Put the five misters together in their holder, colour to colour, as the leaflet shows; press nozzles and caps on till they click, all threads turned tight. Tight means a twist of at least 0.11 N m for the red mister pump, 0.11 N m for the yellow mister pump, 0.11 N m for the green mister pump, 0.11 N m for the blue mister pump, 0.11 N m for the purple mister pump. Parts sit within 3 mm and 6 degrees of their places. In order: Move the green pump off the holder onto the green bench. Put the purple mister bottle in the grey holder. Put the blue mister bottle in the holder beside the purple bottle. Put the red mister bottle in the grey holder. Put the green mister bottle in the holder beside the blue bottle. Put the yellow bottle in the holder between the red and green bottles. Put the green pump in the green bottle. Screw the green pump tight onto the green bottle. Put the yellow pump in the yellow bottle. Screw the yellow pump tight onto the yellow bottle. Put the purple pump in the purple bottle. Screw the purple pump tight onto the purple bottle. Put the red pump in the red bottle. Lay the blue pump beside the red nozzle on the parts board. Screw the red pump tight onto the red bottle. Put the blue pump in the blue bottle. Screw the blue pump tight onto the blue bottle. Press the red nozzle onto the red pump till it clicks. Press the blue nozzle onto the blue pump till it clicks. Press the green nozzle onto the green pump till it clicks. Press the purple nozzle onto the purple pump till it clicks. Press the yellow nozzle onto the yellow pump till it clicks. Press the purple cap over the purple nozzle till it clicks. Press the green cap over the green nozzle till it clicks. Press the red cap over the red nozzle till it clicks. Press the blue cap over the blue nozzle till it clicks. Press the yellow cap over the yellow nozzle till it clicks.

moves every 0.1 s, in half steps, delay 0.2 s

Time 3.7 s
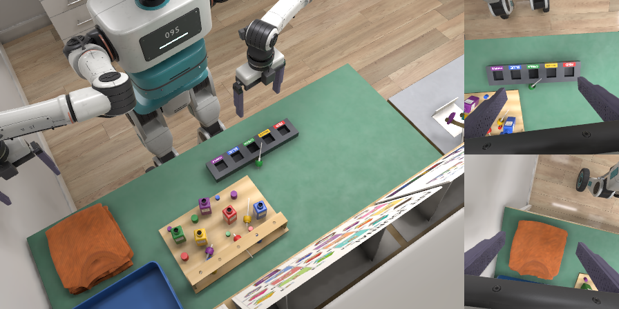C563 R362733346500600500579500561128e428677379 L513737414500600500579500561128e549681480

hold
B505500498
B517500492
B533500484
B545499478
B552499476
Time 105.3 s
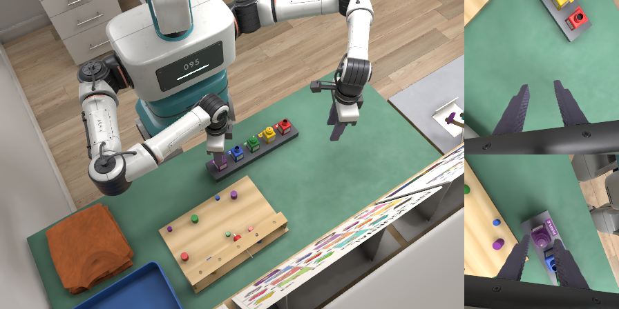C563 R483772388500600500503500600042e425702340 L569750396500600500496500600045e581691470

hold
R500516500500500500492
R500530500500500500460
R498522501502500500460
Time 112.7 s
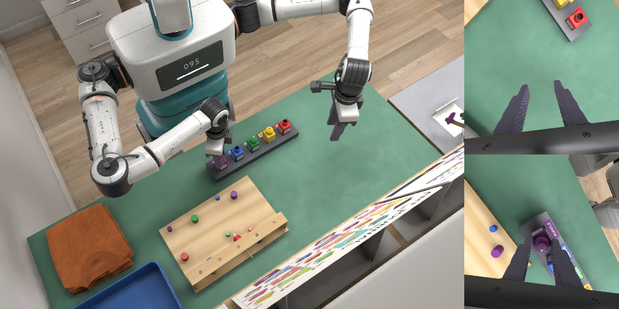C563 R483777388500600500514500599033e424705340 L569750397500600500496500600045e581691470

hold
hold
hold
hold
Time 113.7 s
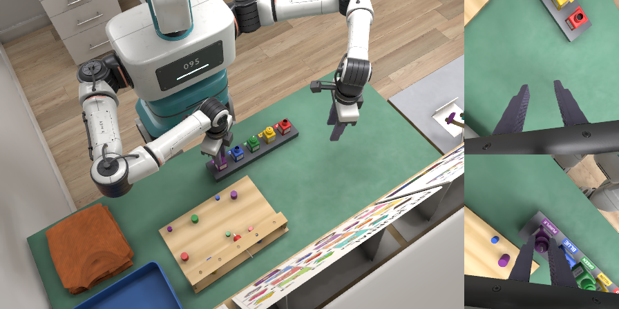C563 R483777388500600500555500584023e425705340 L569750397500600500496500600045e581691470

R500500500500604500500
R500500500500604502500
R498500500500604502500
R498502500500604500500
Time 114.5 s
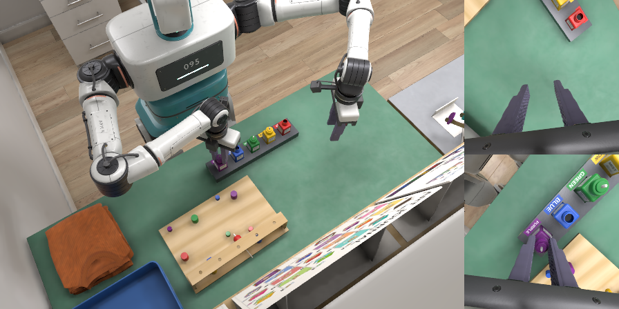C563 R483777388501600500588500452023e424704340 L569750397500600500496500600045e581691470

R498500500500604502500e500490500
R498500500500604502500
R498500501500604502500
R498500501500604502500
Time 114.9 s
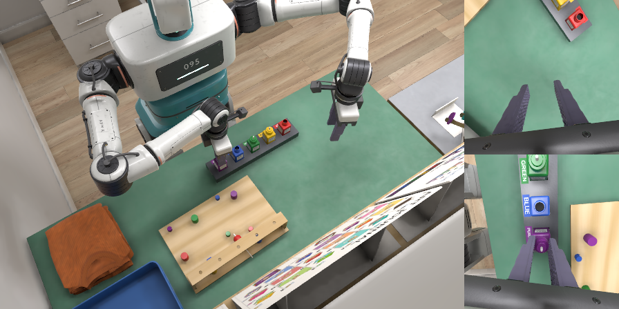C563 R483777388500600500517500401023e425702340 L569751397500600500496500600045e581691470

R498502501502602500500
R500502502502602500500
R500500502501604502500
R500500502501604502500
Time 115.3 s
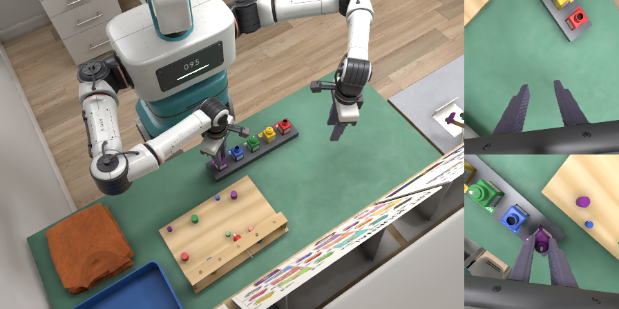C563 R483778388500600500441500419023e425702340 L569750397500600500496500600045e581691470

R500500502500604500500e503490503
R499500504500604500500
R500500502502598500500
R500500498500562500500
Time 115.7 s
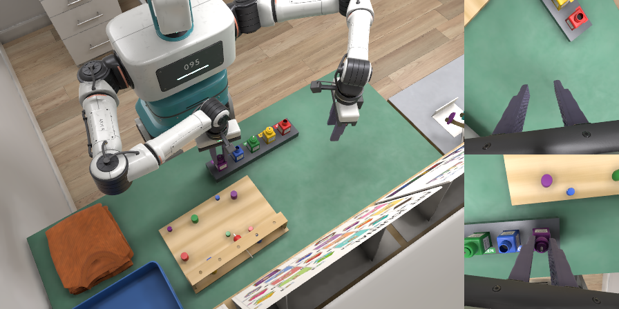C563 R483778388500600500403500476023e425701341 L569750396500600500496500600045e581691470

R499500498500524500500
hold
hold
R499500498500504502513
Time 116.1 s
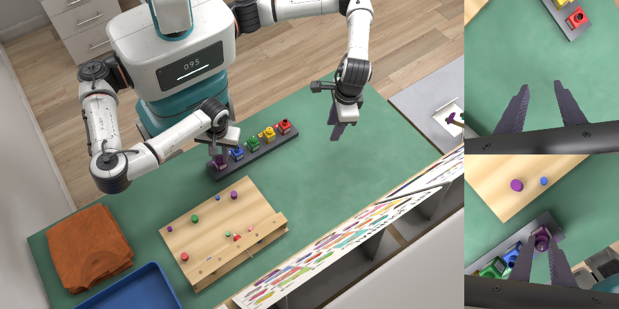C563 R483778388500600500402500521023e425700341 L569750397500600500496500600045e581691470

hold
hold
R500500500
R502496500 L497500497499502498493
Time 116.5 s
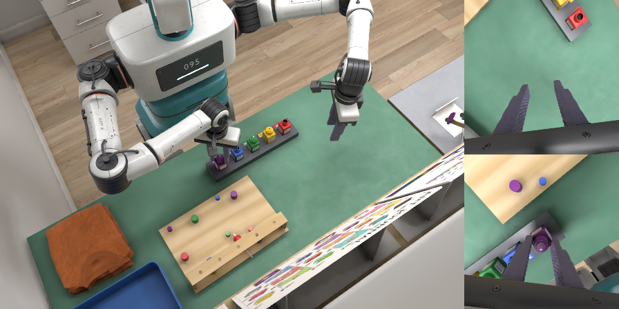C563 R482778388500600500402500522036e425700341 L569750397500600500496500600045e581691470

R500488500 L492498492497504497500
R500474500 L476504478493510494500
R499456498500504500500 L454516458490516489500
R490438481500514500500 L433528443487520485500
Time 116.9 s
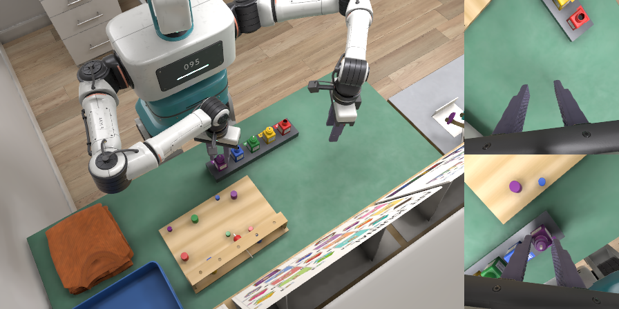C563 R483775388500600500403500522036e425699341 L566751394502600497500503600038e581691469

R476424453500526500500 L418536429484526482500
R462426427500536500500 L409540423482530481500
R452436409500542500500 L405542422482530479500e472496411
R446450399500546500500 L407540423483530476500e459492402
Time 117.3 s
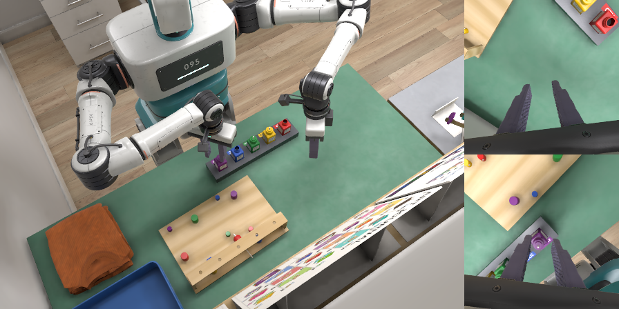C563 R478759378500600500408500540036e413692339 L549758379514598484520513597038e578691455

R443458394500548502500 L407540423484532474500e450498398
R443464392500548502500 L407540423484530474500e436504395
R444470390500546502500 L407538425484530472500
R442476390498546501500 L407536425486528470500
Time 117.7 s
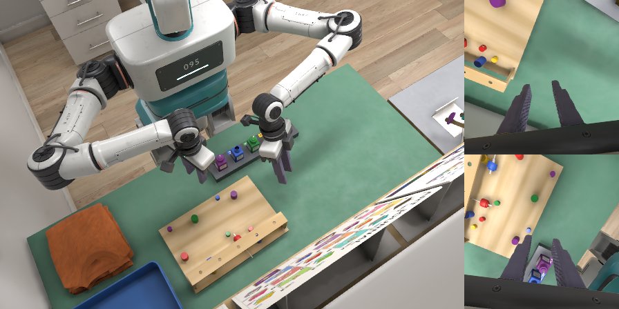C563 R465749355500600501429500570036e392690340 L528767362527591468545517587038e566690431

R442482390498548501500 L407536425486528470500
R448496397498544501500 L407536425486526470500
R456516416498536501500e470508507 L409536423489524469500
R470528444498526500500 L421536426491520469500
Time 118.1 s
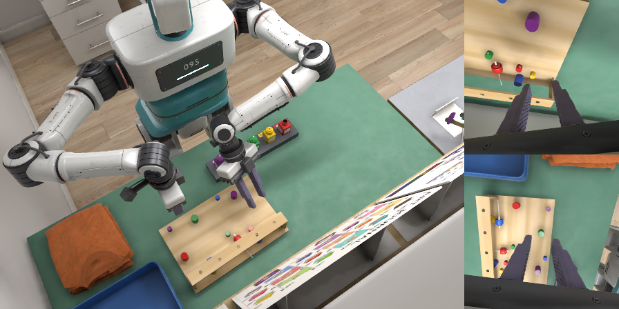C563 R452745331500600501458499591036e379692342 L507776346538579453566512574038e543694410

R488526474498514500500 L441536435492518473500
R497516493498506501500 L466530451494514482500e445544481
R502506499 L493520470496508489500e483538494
L506510485e497526497
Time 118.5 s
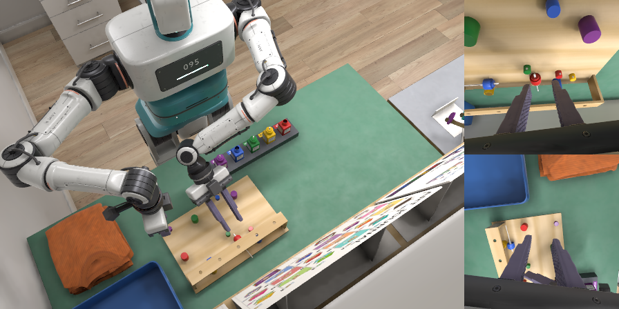C563 R448750324500600500470500596036e376694343 L493783332546568443577501564038e521703401

L503504495e504506501
Le502500500
hold
hold
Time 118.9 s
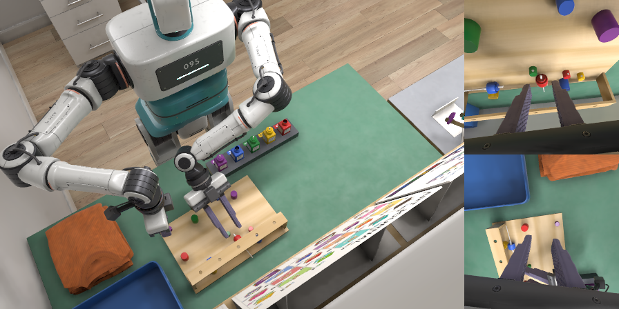C563 R448751324500600500470500596036e376694343 L493785330547567442578500563038e521706401

hold
L505506495
L511512490
L516522483500502500500
L520528478
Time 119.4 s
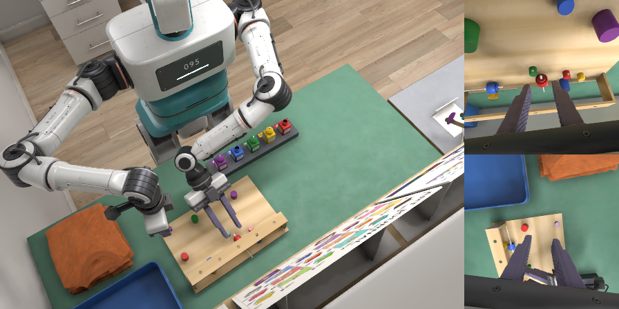C563 R448750324500600500470500596036e376694343 L494786329547567442578500563038e521707401

L519524480
L511516486500500500462
L506508493
hold
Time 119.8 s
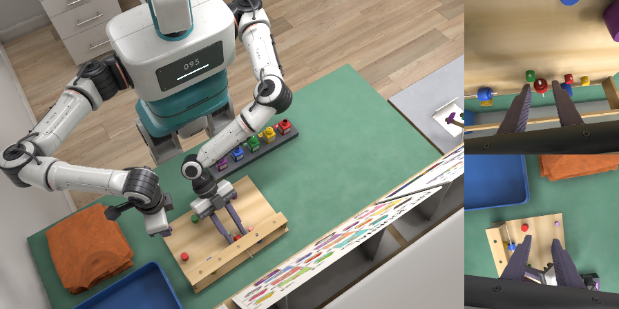C563 R448750324500600500470500596036e376694343 L498791325546567442578500563038e522710401

hold
hold
hold
L500498502
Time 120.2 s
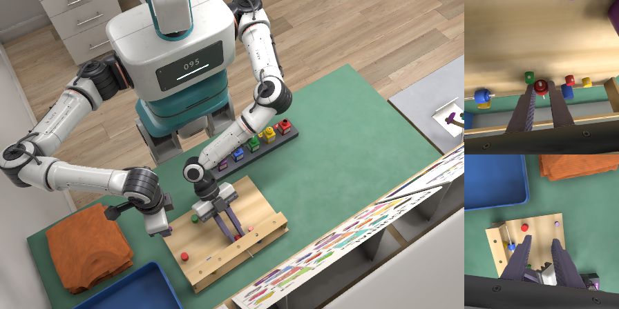C563 R448750324500600500470500596036e376694343 L498792325546567442578500562023e522711401

L497494505
L491490510
L486480517
R502502500500496500495 L478468526
R509506498497480497500 L474460533
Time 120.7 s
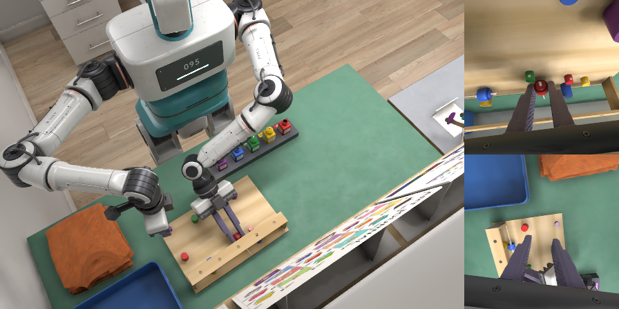C563 R448750324500600500470500596036e376694343 L496789327546567442578500562023e522709401

R518514494489460493500 L469458536
R531536489479432491500 L469456538
R545556484471408491500 L470452540501500502500
R549562485464398496500e494522499 L478442550503496513500
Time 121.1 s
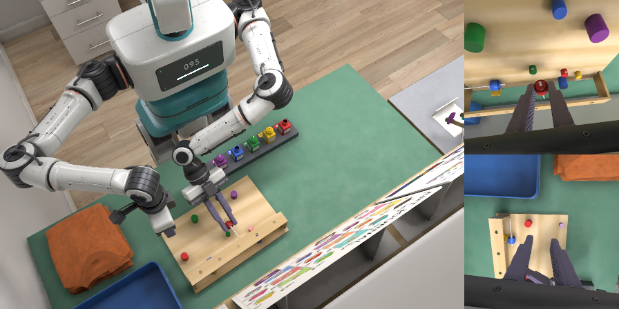C563 R453755322505600492442509581031e376696342 L490779335546567442578500562023e521702401

R548558487459398501500e496520499 L492428560504492528500
R548556487456398504500e496522499 L517420570507488539500
R546556486453400509500 L539422577510486544500
R547558484449404515500 L553428580513484548500
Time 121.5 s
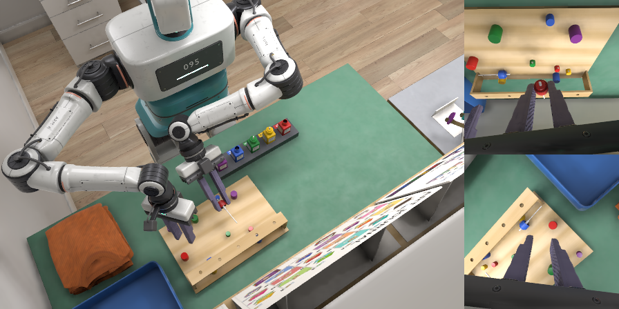C563 R463768319519594472403523511031e376701342 L488764348535576446574513566023e534693406

R547558484451412517500 L562438584515482551500
R534546485462438514500 L568448588517480551500
R519532488477468509500e509506496 L571456591519478552500
R508516494489486504500 L573464593523478553500
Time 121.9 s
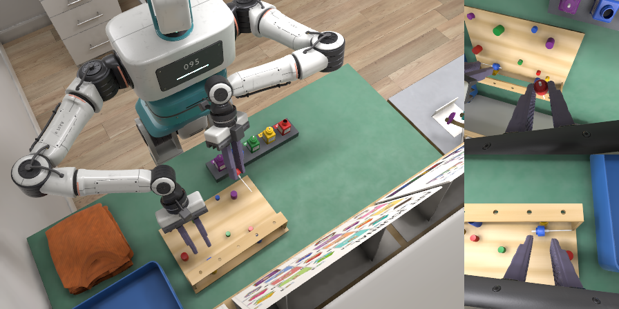C563 R473780315531585457416504446031e378707340 L501750367509590457556531577023e563692427

L575472594525480551500
L576480596527480550500
L578488598529478550500
L578496598530480548500
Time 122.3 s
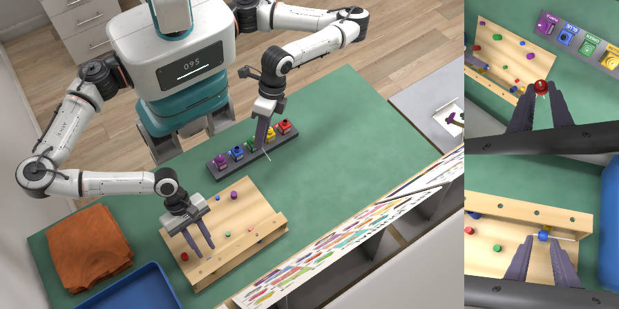C563 R474782315533583455419499441031e379707340 L515743385483594470533534588023e578698451

L575506600530482546500
L571520601533482545500
L562532597534482541500
L536548576529486534500
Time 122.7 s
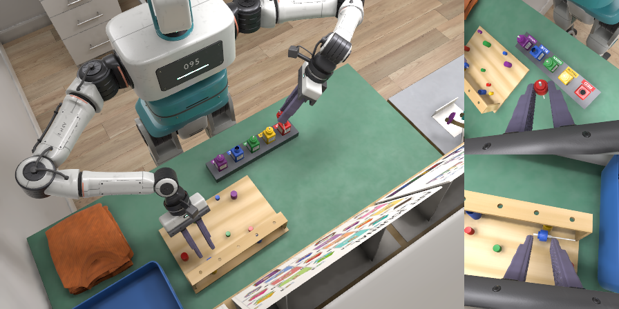C563 R474782315533583455419500441031e379707340 L534744410449585487506519598023e582708489

L509556549525490526500
L496542526517494516500
L494522509507498506500
L494510501502500500500
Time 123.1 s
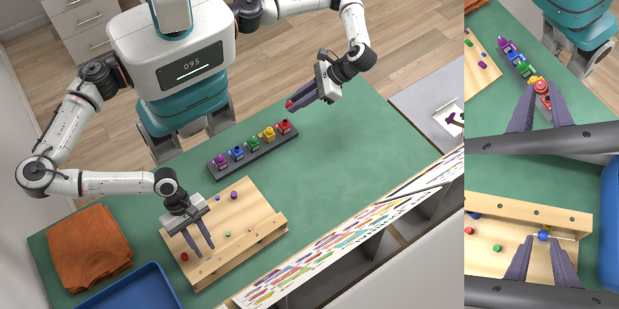C563 R474782314532583455419500441031e379707340 L538754422433575497496501600023e580711499

hold
hold
hold
R501508494 L502508500500500502500
R505518489502500500500 L502518500499500504500
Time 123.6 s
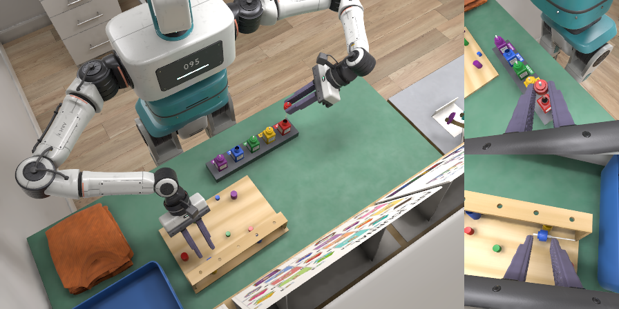C563 R474782314532583455419500441031e379707340 L537755422433574498496500600023e580711498

R510528484 L500528500
R515534481 L500534500
R512530484 L500548500
R507520489 L500558500
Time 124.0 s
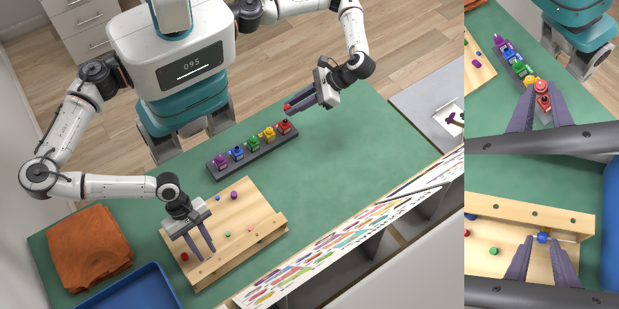C563 R475787312532584455419500441031e382709339 L537760422432573497496500600023e580712499

R503510495 L500552500
L502536500
L502520500
hold
